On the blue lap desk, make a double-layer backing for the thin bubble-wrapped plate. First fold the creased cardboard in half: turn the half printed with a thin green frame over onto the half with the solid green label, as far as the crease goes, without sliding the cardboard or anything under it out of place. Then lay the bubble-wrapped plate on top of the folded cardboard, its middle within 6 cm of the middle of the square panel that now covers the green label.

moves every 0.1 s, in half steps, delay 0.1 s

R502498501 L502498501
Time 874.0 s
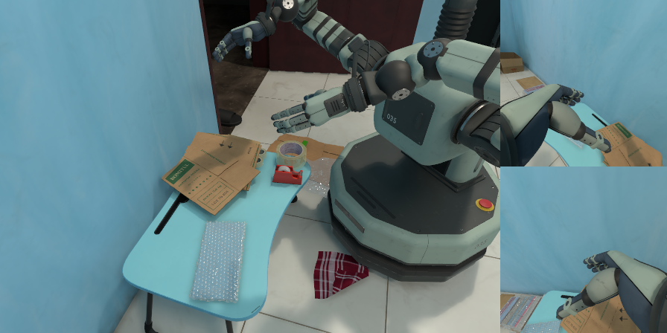C543 R484604470466541416410511542081t513490603i518589604m503590605r489590602e541611550 L518605401439550562570498571081t513510603i518411604m503411605r489410602e614574345

Lt506497501i500497499m500499500
Lt531478501i501492497m500492499r500497499
Lt548452489i503480488m500481496r499489496
L502500499t541431472i504474481m500470487r497477488
Lt508427461i504477481m500472483r496475483
Lt488449470i502487487m500486490
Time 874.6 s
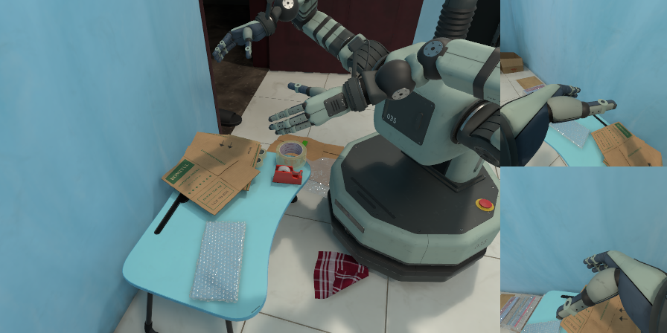C543 R484604470466541416410511542081t513490603i518589604m503590605r489590602e541611550 L518605401439550562570498571054t567453587i521390592m503384597r487392594e614574345

Lt483473484m500492493r498490491
Lt489489493i500496496m500495495
Lt493495498
Rm500499500 Lr500499499
Ri498500500m500484499r500491501 Li501497496r500499498
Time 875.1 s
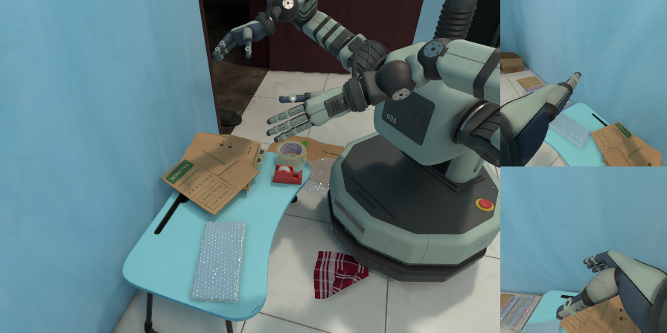C543 R484604470466541416410511542081t513490603i518589604m503590605r489590602e541611550 L518605401439550562570498571025t548413563i522381583m503371586r485378582e614574345

Ri496500500m500463488r500464495 Li501498498
Ri496500500m501454468r502447472
Rm502466464r502458456 Li500498498r500499499
Rm501485474r502483465
Rm501496489r501497483
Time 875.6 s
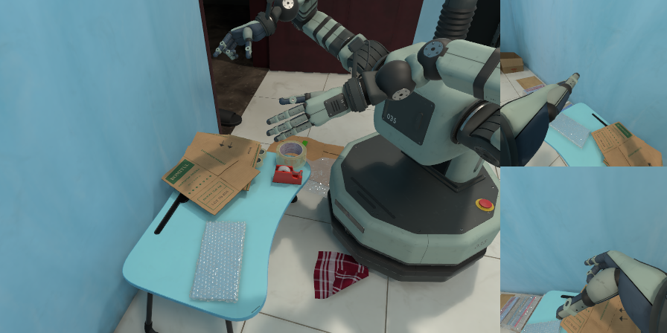C543 R484604470466541416410511542061t513490603i514588604m505538572r491534568e541611550 L518605401439550562570498571026t547413563i523378580m503371585r485379583e614574345

Rm500499494r500499494 Lr500499498
Rm500500496r500500495
R499508502504496501500 L500512500496504501500
R495524505508490502500 L498530501489510501500r500499499
R489542510512484503500 L495552503481518503500r500498498
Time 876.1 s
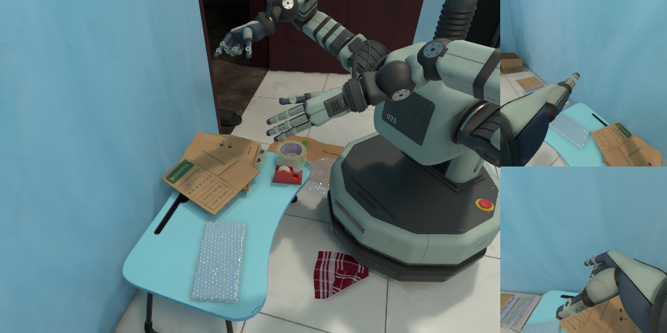C543 R483606471467543416409510540060t513489603i513588604m505537563r491534555e541614551 L518607401440551562572500569026t547413563i523379581m503371585r485379583e613575344

R488554515517478505500 L495568503474522503500r500499498
R487562517520474503500 L493576502472524503500r500498498
R485564517520474503500 L493576504472526503500r500500499
R485566517521474506500 L495578505472526503500
R485564517521474506500 L495578505472526503500r500501501
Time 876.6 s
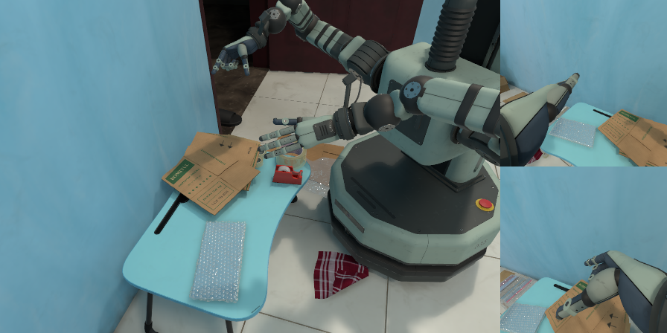C543 R480622475484556419402502521060t513489603i513588604m505537562r492534555e546626555 L516626402452565559585516550026t547413563i523379581m503371585r485378581e607584339

R485564517520474503500 L493578504472526503500e470548480
R485566517522474504500 L493578504472526503500e470550482
R485566517521474506500 L495578505472526503500
R485564517519476505500 L495576505472526505500
R485566517521474506500 L492578506472526505500
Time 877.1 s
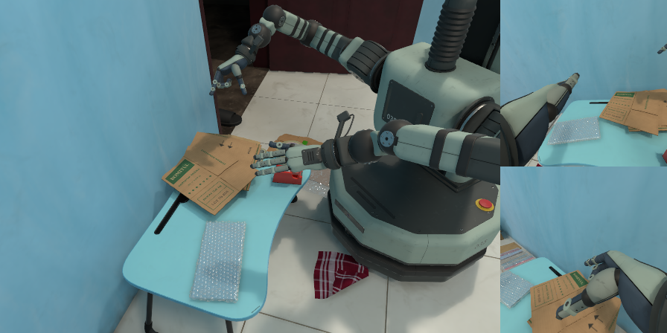C543 R476641479500570429400496496060t513489603i513588604m505537562r492534555e548630556 L514648403464579551593528523026t547413563i523379581m503371585r485378582e599596335

R486564515521474506500 L492578506472526503500
R486564515522474504500 L494580507470526502500
R486566515522474504500 L495578505472524503500
R486566513519474505500 L494576507472524503500
R486568513519474505500 L492576508472526505500e464540511
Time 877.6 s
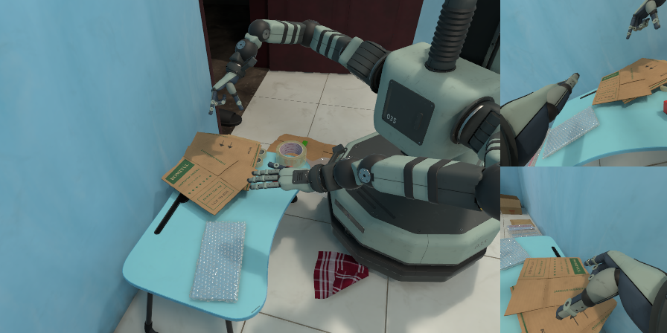C543 R472659484512583445404495471060t513489603i513588604m505537562r492534555e545628555 L512670404473589536594532492026t547413563i523379581m503371585r485378582e589605337

R485568510522476504500 L487574509472526503500
R483566508522476504500 L483572510474524503500
R484566504517478505500 L476568514476522504500
R484566500515480504500 L469568515481518503500
R485558496514484504500 L465562515485514502500
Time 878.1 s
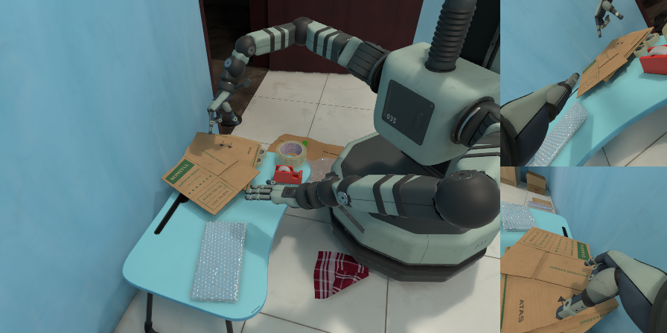C543 R468678487519591464413498450060t513489603i513588604m505537562r492534555e537623549 L507690407477595519589529463026t547413563i523379581m503371585r485378582e578614344

R487548494512486503500 L465554513487512501500
R493532496 L477532510491508502500
R499512498502496501500 L490512506
hold
hold
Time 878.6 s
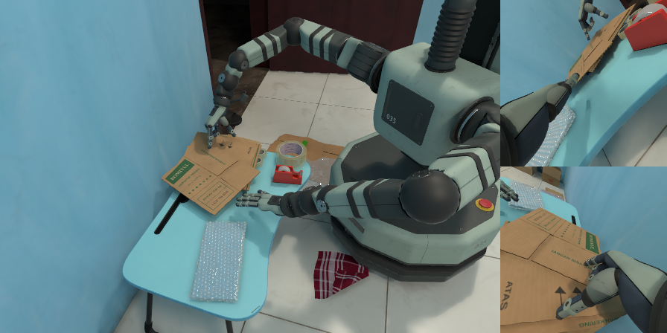C543 R465688486521594472418501443060t513489603i513588604m505537562r492534555e533622546 L501700409477597512585526455026t547413563i523379581m503371585r485378582e572618350

R500498500
hold
hold
L502498499
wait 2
R502500501 L500500500
R505506505500502500500 L497512505
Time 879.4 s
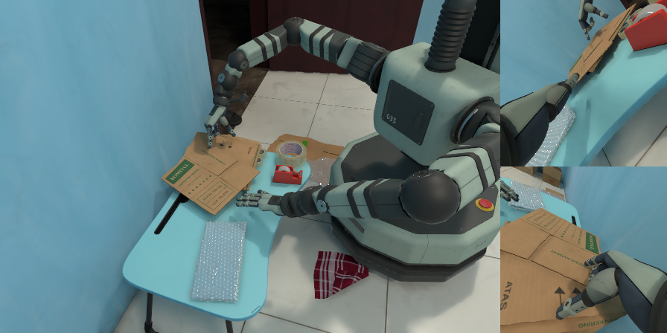C543 R465688486521594472418501443060t513489603i513588604m505537562r492534555e533622546 L501700409477597512585526455026t547413563i523379581m503371585r485378582e572618350

R507512512 L493526512
R505514512500502500500 L491534516500502500500e486536515
R504512507 L491534516
R503510503 L493532512
R502510501 L496526507
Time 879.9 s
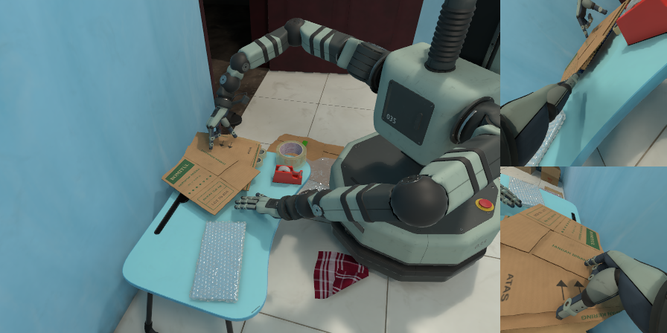C543 R466691488520594472417501444060t513489603i513588604m505537562r492534555e534623547 L499708412477597513585526454026t547413563i523379581m503371585r485378582e569626353

R500510500 L499522502
R500510500 L502518501
L502510501
Ri499502499
L500500500
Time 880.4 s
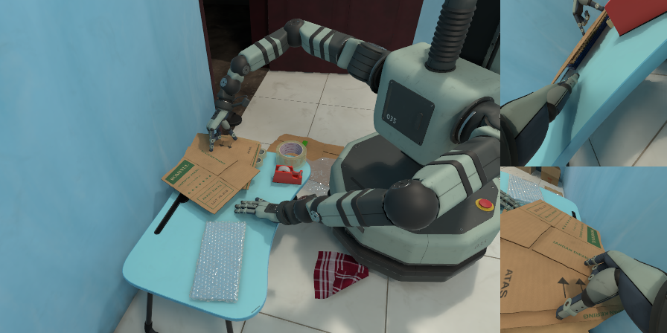C543 R466693488520594471417500444060t513489603i514588604m505537562r492534555e534624546 L499713413477597513585526454026t547413563i523379581m503370585r485378582e568629354

Lm501501501
Ri498502499
hold
L495496505
R502504501 L484494514m500501502
R502506501i499502499 L475492522
L472492526m500501500
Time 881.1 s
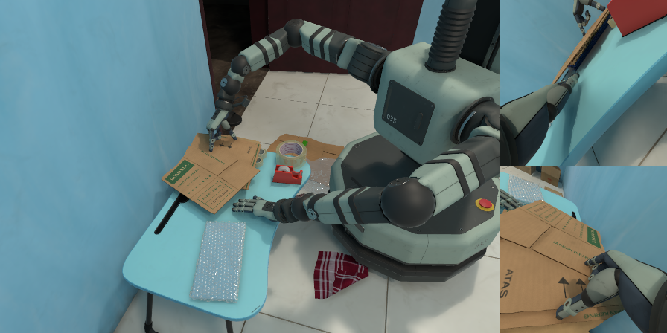C543 R466693488519594471417500444060t513489603i513589604m505537562r492534555e534624546 L496712415477597513585526454025t547413563i523379581m504371586r485378582e567629356

R504504501502502499500 L477484523m500499498
L484470514
Ri498502499 L489456510m500498497
R502504501 L494448509i500501500
L493444512t501500499e502468501
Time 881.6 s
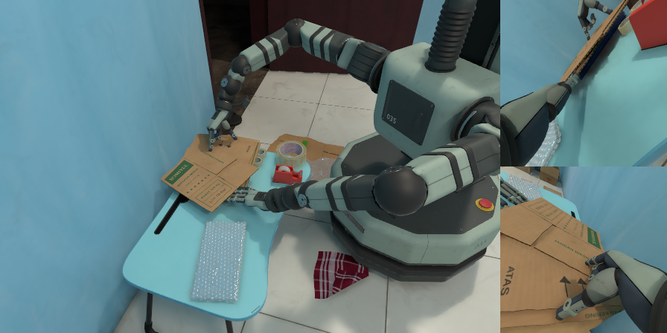C543 R466693488519594471417500444062t513489603i512590603m505537562r492534555e534624547 L491704420477596513585526454024t546413563i522380582m504373588r485378582e565624361

L488444515m500498497e501470504
L482446520i500497497
Ri500499500 L476450529m500499498
L469460537i500499499m500497497
Ri500499500 L466472543i500501501
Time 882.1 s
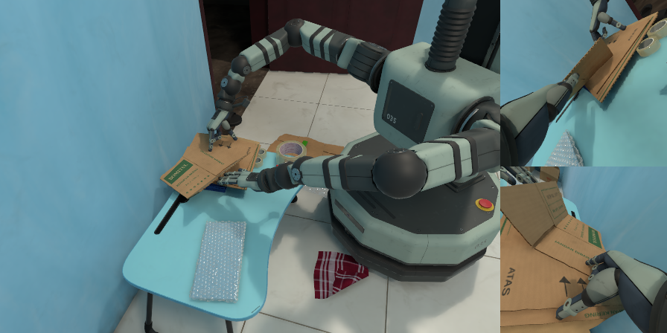C543 R466693488519594471417500444061t513489603i512590603m505537562r492534555e534624547 L485691426477597512585526454024t547413562i522379581m504374589r485379582e563617366

Ri500499500 L465488546i501501501
L465508546i501500499
L470526544m500499498
L478540536500500500500i500499499m500499498
L485542525
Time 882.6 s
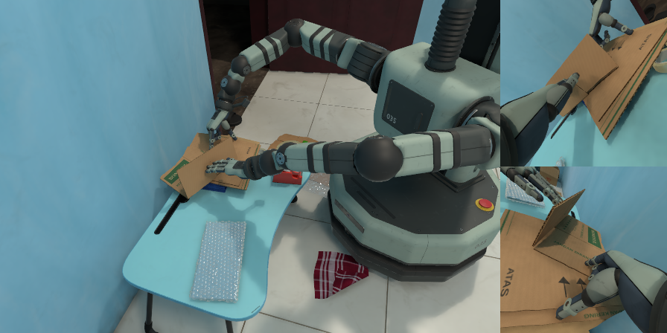C543 R466693488519594471417500445061t513489603i513589604m505537562r492534555e534624547 L477694438477597512585526454024t547413562i523380581m503372587r485379582e558623380

L491538516m501498497
L495534509m501498496
L498532508m501498496
L499522504m501499496
L499510502
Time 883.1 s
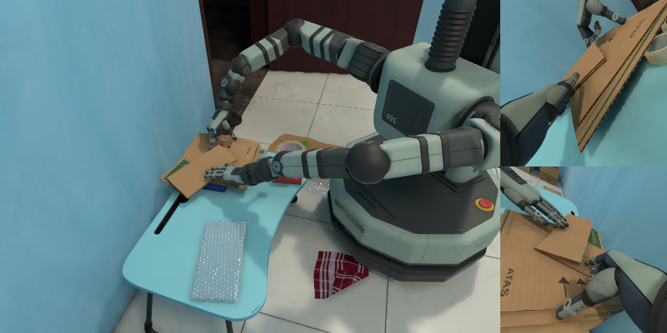C543 R466693488519594471417500445061t513489603i513589604m505537562r492534555e534624547 L475703441477597513585526454026t547413562i523379581m504370584r485379582e557630385

hold
Ri500501499 Lm500501499
hold
R504492501 L507488496m500501503
R504468501502498499500i500501499 L518468486499496498500m500500502e504476470
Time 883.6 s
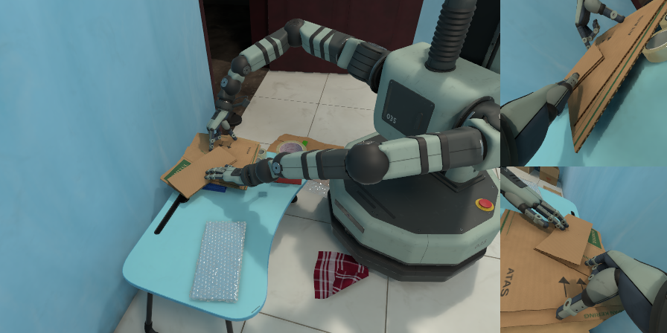C543 R466693488519594471417500445061t513489603i513589604m505537562r492534555e534624547 L475703441477596513585526454026t547413562i523379581m504371582r485378582e557630385

R500448492502496501500i500502499e499494502 L526454465499488496500m500501503e509462453
R492436475504494501500i500503499e487482488 L531458440499482496500m500502503e513456443
R486452451504492501500i500502499 L532472420500478494500m500501502
R476470425505490503500 L531484407500476492500
R472490410505490503500 L529492400500474492500m500499500
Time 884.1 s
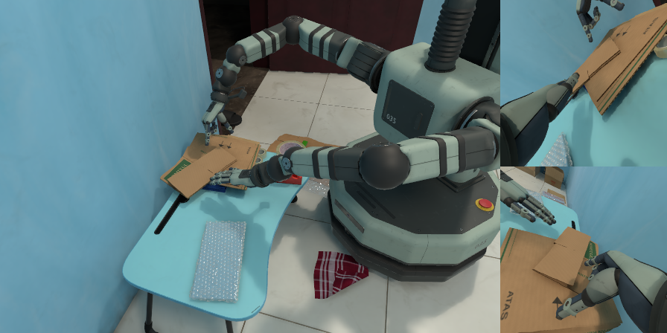C543 R464681481520595475420501440060t513489603i513587605m505537562r492534555e531620544 L482694426479597509592522467025t547413562i523379581m504372586r485378582e560621373

R470494403505488505500i500503499 L528494396498474493500
R470496403505488505500 L527494398498474493500e532486442
R470494403505488505500 L529494398498474491500m500499499
R470494403505488505500 L530494396498472491500m500499498
R470494403505488505500 L528492396498472491500
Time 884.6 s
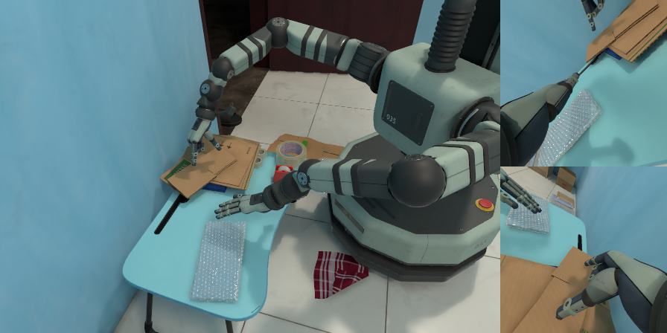C543 R454680454518597483428501431060t513489603i513588604m505537562r492534555e515613519 L491693396485599503599515493025t547413562i523379581m504370585r485378582e570614354

R471498405505488505500 L527496398498474491500
R471502405505488505500 L527498398500474494500m500499498e536494458
R472506412505490505500 L526504401500474494500m500499499e533502461
R474512419503492505500 L525514407498474491500m500498497e526506472
R479516430503494505500 L520522418498476493500m500499498
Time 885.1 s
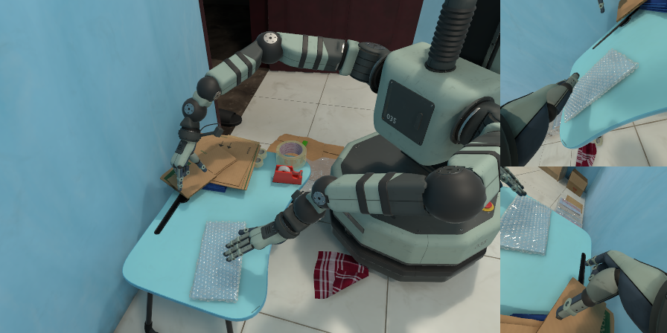C543 R446681430516598489435502424060t513489603i513588604m505537562r492534555e509615492 L498694369492600500598508517025t547413562i523379581m504372587r485378582e579612344

R484518444503494503500 L515524438500480494500m500498498
R489510462501496502500 L508518461499486496500
R496504482 L505510483
hold
Lm500499498
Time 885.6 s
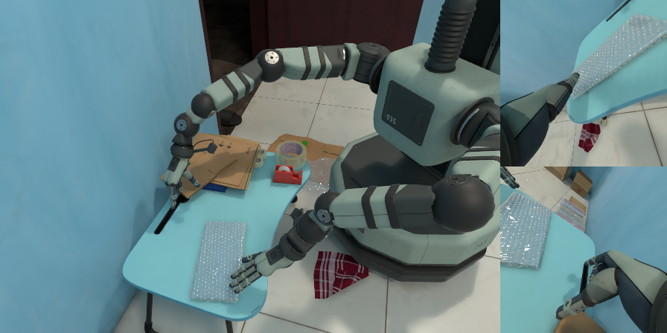C543 R443684421515598490437502422060t513489603i513588604m505537562r492534555e509619480 L501698360495600499596505528025t547413562i523379581m504371586r485378582e580614342

hold
hold
Lm500499498
R501496502 L499498502
hold
hold
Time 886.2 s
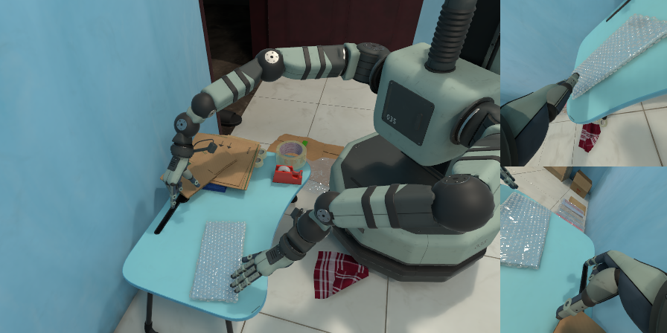C543 R443684421515598490437502422060t513489603i513588604m505537562r492534555e509619481 L501698360495600498596505527024t547413562i523379581m504373588r485378582e580614342

hold
L497514503
L495530505
L495534503
L495528503
L482514504m500498497
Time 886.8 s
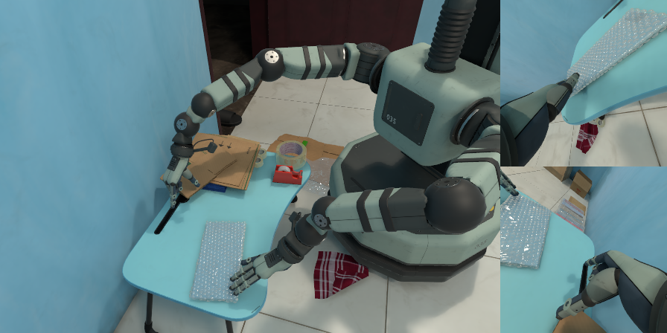C543 R443684421515598490437502422060t513489603i513588604m505537562r492534555e509619481 L499703360495600499596505527024t547413562i523379581m504373588r485378582e578618343

L472508505
R502500501 L453506512m500499499
L439504519
L435504526m501500499
L436502530m501501500
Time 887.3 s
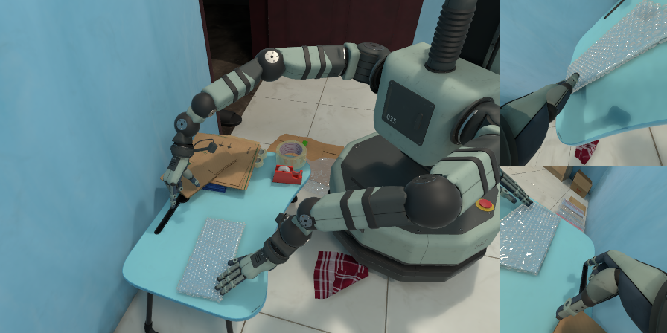C543 R443684421515598490437502422060t513489603i513588604m505537562r492534555e509619481 L487705363494600498596506528026t547413562i523379581m503369583r485378582e569621353

L440502538
L445502543m502501500
L452502549m502502500
L458502547
L469494537m503502500
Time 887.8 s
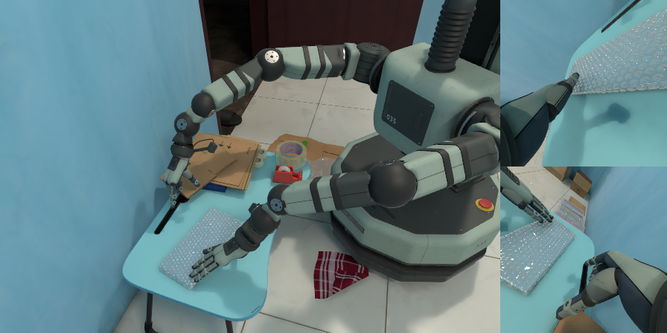C543 R443684421515598490437502422060t513489603i513588604m505537562r492534555e509619481 L472704374494600498596506528026t547413562i523379581m502369583r485378582e560628372

L483482526m503506504
L494468513m502503503
L505462505500502500500m499499500
L526476505501512502500e513478452
R504500499 L543492509500522506500m499499501
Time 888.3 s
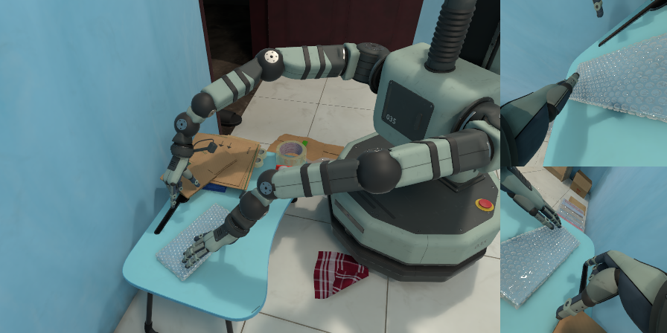C543 R443684421515598490437502422060t513489603i513588604m505537562r492534555e509619481 L469699378495600498596505527025t547413562i523379581m505372585r485378582e559626375

R508512494 L561502512499530510500
R513526491 L575510520499536510500
R517534490 L580516519501536511500
R517534490 L578516519501536511500
R516530488 L564512515500530508500
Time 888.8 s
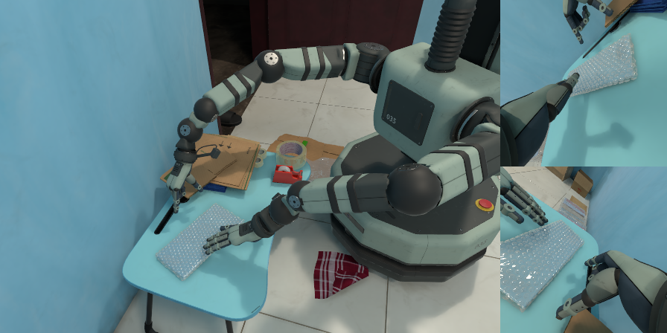C543 R446690419515598491437502422060t513489603i513588604m505537562r492534555e509621481 L487701383486599501599514496025t547413562i523379581m504371586r485378582e571619351

R513526489500498500500 L548508513501520504500
R510518494 L527504507501512502500
hold
hold
L500500500
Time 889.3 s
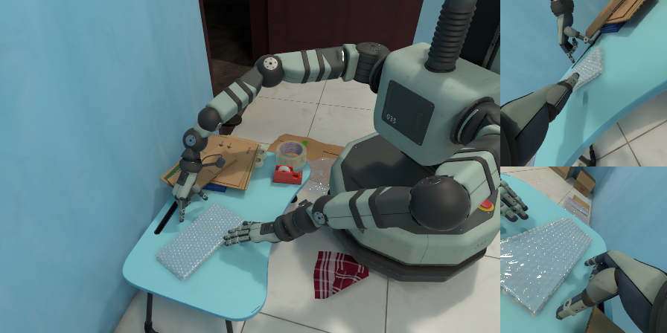C543 R448695418515598491438502422060t513489603i513588604m505537562r492534555e508623481 L495703385483598503597518483025t547413562i523379581m504371586r485378582e575619346

hold
hold
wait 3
R500508492499502502500 L496512493
R500520485 L491524487500502500500
R501524488500502500500 L492530490
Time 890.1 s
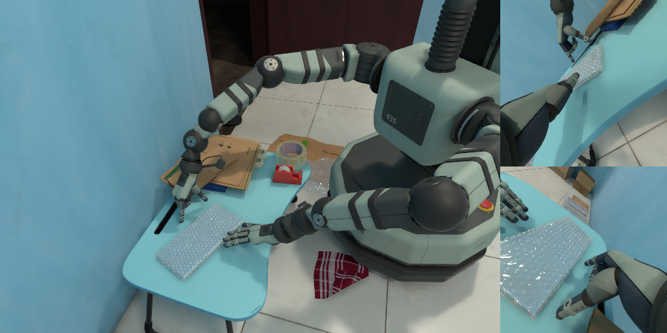C543 R447697416514599490437502422060t513489603i513588604m505537562r492534555e509625479 L494706384483598503597517483025t547413562i523379581m504371586r485378582e574621347

R502520494 L495524495
R502520499 L498522499e498526501
R505520497 L499522502
R502510499 L500514500
hold
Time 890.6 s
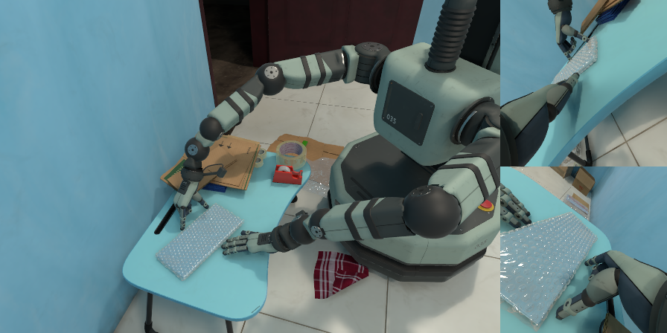C543 R447701415514599490436501423061t513489603i513588604m505537562r492534555e509628477 L493711384482598503597518482026t547413562i523379581m504370584r485378582e574626347

hold
Lm500502503
R506506500 L500502500
R511502497 L495502505m499503503
R517498492i500502499 L489500511i500500499m499503504
R518498488 L488500513
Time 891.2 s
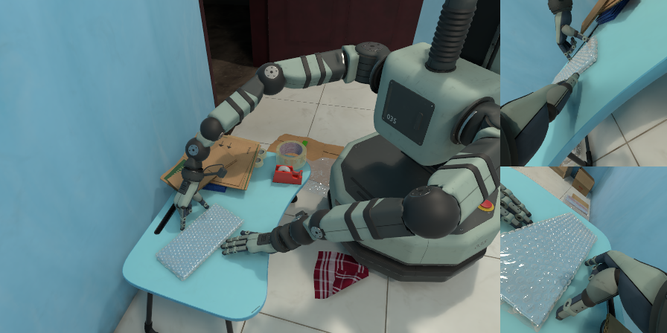C543 R448701414514599490436501423061t512489603i512589604m505537562r492534555e509628478 L492711384482598503597519482026t547413562i522379581m503370584r485378581e573626348

R518498486 L491502512m500503503
Ri504501500 L493502511m501504504
Rt506501501 Lm502502502
Ri506501501 Li504497497m503501501
Rt507500501i507501501 Li505496496m503501500
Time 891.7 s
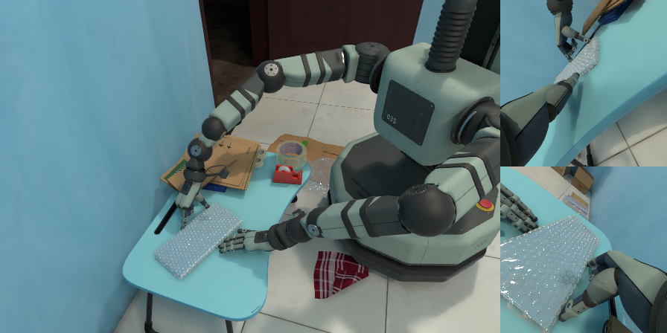C543 R449701414513599490435501424060t508490603i509589603m505537562r492534555e509627478 L491711385480598503597520484023t547413562i519383584m501372587r485378582e572626349

Rt508500501i508500501 Lm504501499
R513498489t509500500i509499501 L498502508i506495495
R511488490t509500500i509499501 L500492508m505501499
R511478490t509500500i509499501 L500478508i507496495
R510470494t509500501i509500501 L497468512m504499498
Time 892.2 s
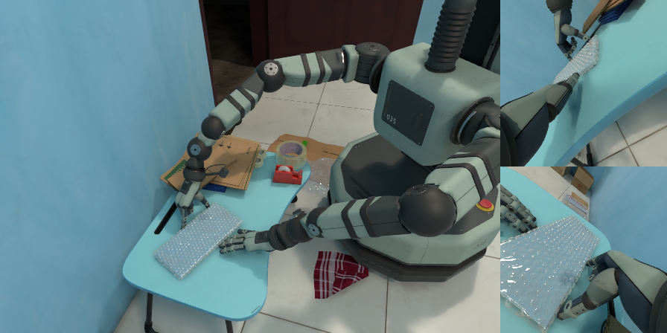C543 R449699414514599490435501424061t512489603i512588604m505537562r492534555e509626479 L491710385482598503597519484022t547413562i520383585m503373586r485378582e573625349

R510466501 L496462515i508494493m503498498
R509464505 L494458521i508492491
R511466507 L493458525m502496497
R512478501t506501500i505500500 L494472521i507494492
R512492495 L494484515i508492489m502498499
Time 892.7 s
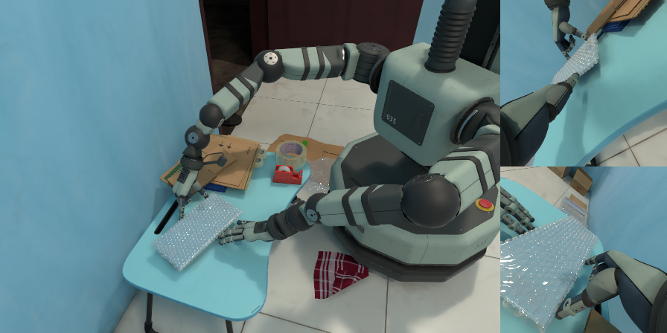C543 R448691417513599490435501424061t513489603i514589604m505537562r492534555e508620483 L491702387483598503597517484023t547413562i521382585m505373587r485378582e572619349

Lm501499499
Rt508502500i505501500 Li508493490m501499499
Ri505501500
hold
Rt506503501i504501500 Lm500499498
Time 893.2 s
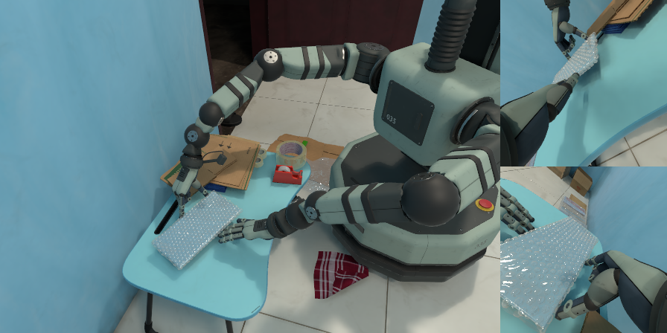C543 R448691417514599491435502424061t514488602i514588604m505537562r492534555e509620483 L491702387483598503597517484023t547413562i522382584m505373587r485378582e572619349

Rt505503501 Lm500498498
R512492503 L494486521i508492490m500499499
R507482527500498500500t506502501i504501500e498494531 L492478544501506502500i508492490m500499499
R503470552501498502500t507502500 L490470570503506503500i508492489m500498498
R502464571503498503500t505502500 L487466588505504503500i508492488m499499499e473496538
R501464581505498503500 L486468598505504505500i509492488m499500500e469502546
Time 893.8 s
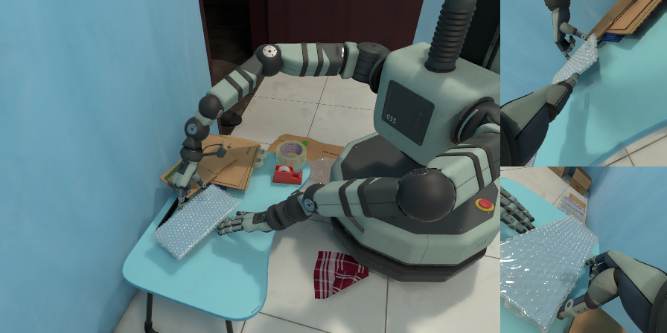C543 R448688424512599491435501424060t512490603i513590603m505537562r492534555e508618489 L490700394482598504597518483025t547413562i522380582m505371585r485378582e570618352

R500470585505498503500t505502500i504499500 L487476602505504505500e467504553
R501476589504498501500 L486482606505506505500i508493488e465506561
R501482587504498501500i504498500 L487488604i507495492e466512565
R501486589505498503500 L486494606505504503500
R501490589505498503500 L484496605505504505500
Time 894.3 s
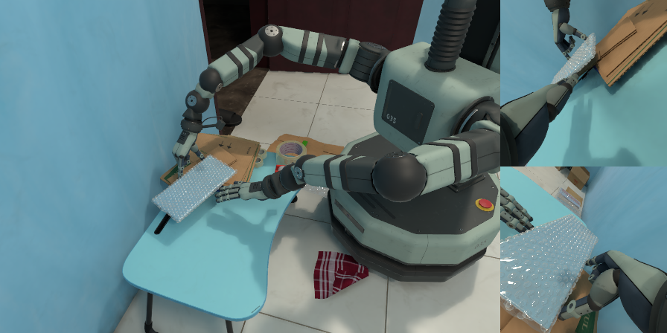C543 R445681452509600496434503425060t509490602i512588604m505537562r492534555e512611510 L487696422478597509596523482026t547413562i523377578m504371586r485378582e561621368

R500496585505498503500t506504501i505500500 L486500600505504505500
R502502577505498503500t507504501 L488506592505504503500
R504514555 L492516570i506496493
R506528524 L494524538501502502500
R508536502i505501499 L496528515i506497494
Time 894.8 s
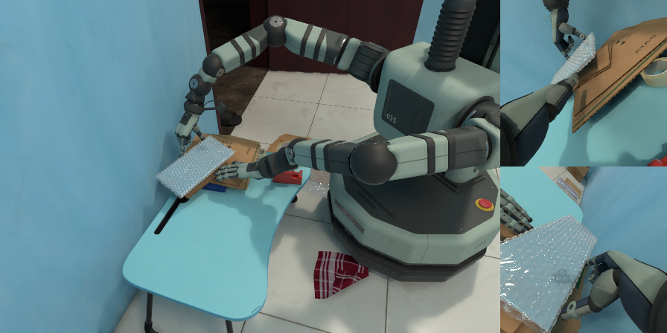C543 R444682472505600499434503425060t509490602i513588604m505537562r492534555e515611519 L484700443475596513595527482026t547413562i523378579m504371586r485378582e557627382

R507530496t506504501i505502499 L496522507i506497495
R507518496t507504501i505502499 L498512506i505497495
R508508494t505504501 L498502506i505496494
Rt507503501i504502499 Li505497495
Rt507503501i504502499 Li505495494
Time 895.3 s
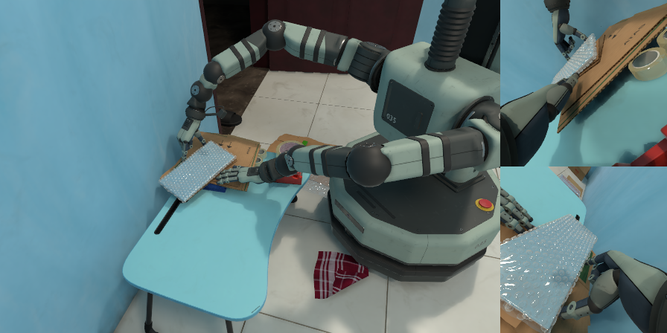C543 R443688472505600500434503425060t509491602i514589604m505537562r492534555e515613519 L484705443474596514594528483025t547413562i523379580m504371585r485378582e557630383

Rt505503501i503502499 Li505495493
Rt507503501i503502499 Li505496495
Ri503502499 Li505497496
Ri503502498
R507498496 Li505497495
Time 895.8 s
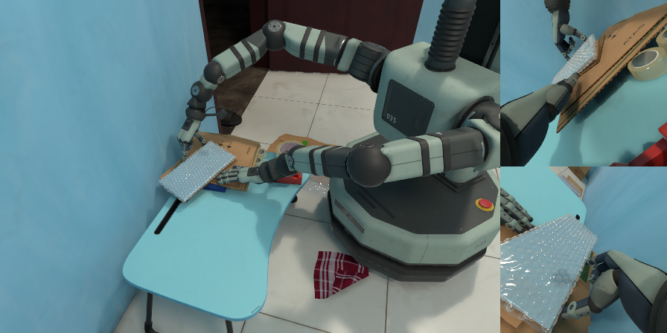C543 R443688472505600500434503425060t509491602i513590603m505537562r492534555e515613519 L484705443474596514594528483026t547413562i523379581m504371585r485378582e557630383

R500498500i503503498 L504494499i505496494
R495494505 L513494491
R492480508500500500500t504503501 L518484486i504498497e504488478
R492462508t501501501i499501499 L522472481i502499499e506480471
R498438506t498497501i497500500e506480502 L530452473i497502503e511466457
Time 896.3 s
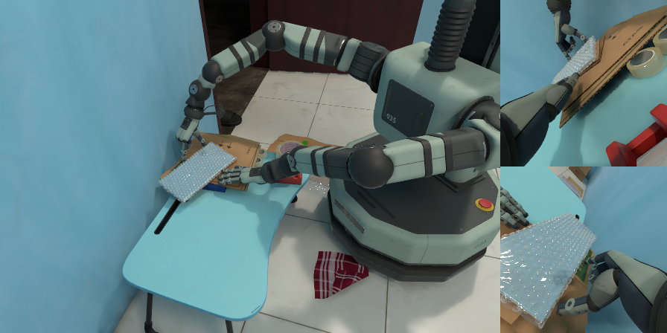C543 R442685474506600499434503425057t515493603i516590604m505537562r492534555e515612518 L487703441474596514594528482027t547413562i527376576m504371585r485378582e558627379

R511420507t499497501i497500500e513470512 L542438466i495502504
R543418511t500497500e527466538 L559432464
R573430513t499499500 L574438464
R591442514 L584444465i499501501
R593452515t499500500 L585450467i500501501
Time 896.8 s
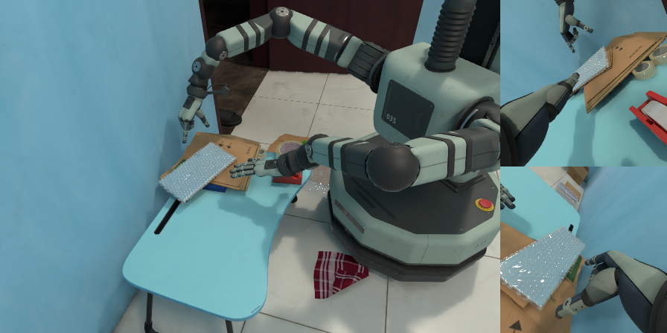C543 R452667476505600499434503425061t513490603i513589604m505537562r492534555e524605531 L502688432474596514594528482026t547413562i523378580m504371585r485378582e564613364

R582460512 L574460470i500501501
R560472508 L556470478
R534484505 L532484488
hold
hold
